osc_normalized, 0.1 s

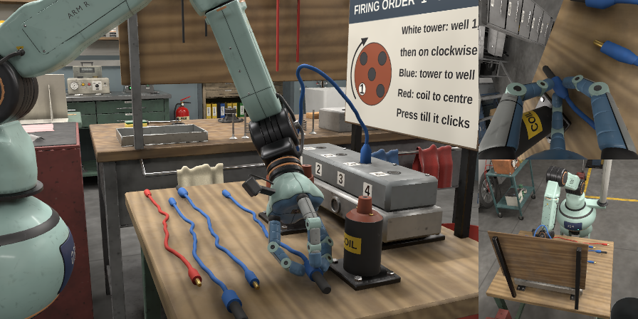R 418 -288 31, -8 -73 -67, 8 67 -74, 18, tips 0 -16 145, 17 7 145, -16 7 145. Base. Camera 102 -856 326, 33 92 -21, 94 -34 -1

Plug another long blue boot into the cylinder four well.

[0.002, 0.001, 0.070, 0.000, 0.000, 0.000, 0.96, 0.000, 0.007, 0.000, -0.007, -0.002, -0.001, 0.007, -0.008, -0.001, 0.000, 0.000, 0.000]
